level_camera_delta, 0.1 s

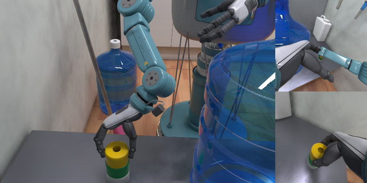R -57 521 493, -3 93 -37, -100 0 9, 58, tips 15 9 125, 21 81 125, 4 82 125. L 177 230 677, -80 53 26, 22 -15 96, 96, tips 15 12 123, 21 -106 124, 4 -106 125. Camera 628, 0 55 84, 100 0 0

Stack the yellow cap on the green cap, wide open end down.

R500500500500500500505t500497500i500503500m500503500 L500500500
